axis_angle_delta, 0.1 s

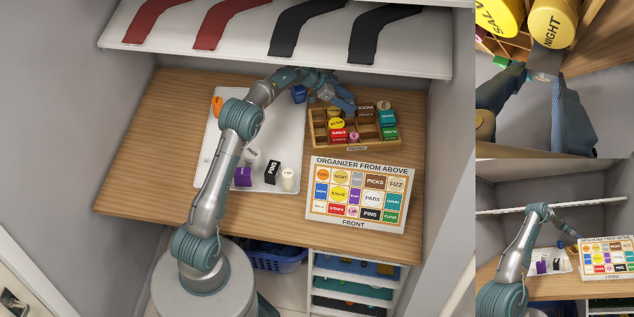R 739 -342 96, 24 -73 -64, 95 31 0, 47. Base. Camera -626 -467 1526, 56 25 -79, 29 -95 -9

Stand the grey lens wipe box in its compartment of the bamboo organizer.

position: 0.1 0.0 -1.5; gripper: 4.4
base: 0.0 0.0 0.0
